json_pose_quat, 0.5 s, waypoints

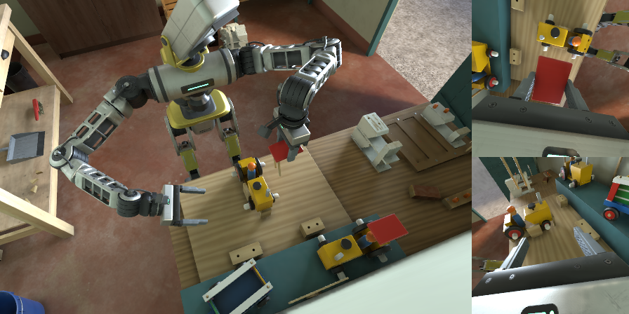R 488 -114 180, 20 88 -42, 97 -23 0, 90. L 465 163 314, 2 -1 -100, -100 1 -2, 57. Base. Camera 809 -86 918, -52 15 -84, 34 94 -5
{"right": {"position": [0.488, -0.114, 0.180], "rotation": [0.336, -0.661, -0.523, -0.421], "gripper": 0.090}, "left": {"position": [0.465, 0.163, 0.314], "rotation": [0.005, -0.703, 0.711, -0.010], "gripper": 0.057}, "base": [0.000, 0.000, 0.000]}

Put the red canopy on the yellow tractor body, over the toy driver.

{"left": {"position": [0.387, 0.111, 0.314], "rotation": [-0.035, -0.343, 0.938, 0.009], "gripper": 0.046}}
